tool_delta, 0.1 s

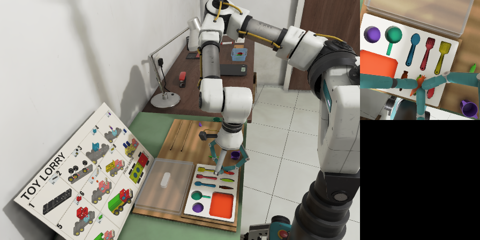R 82 650 569, -14 99 -1, 46 7 88, 6, tips 0 -11 167, 8 6 167, -6 5 168. Camera 699, -5 58 81, 100 9 0

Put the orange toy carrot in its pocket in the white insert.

R480480510495488475494t500503499i498498498m501496498
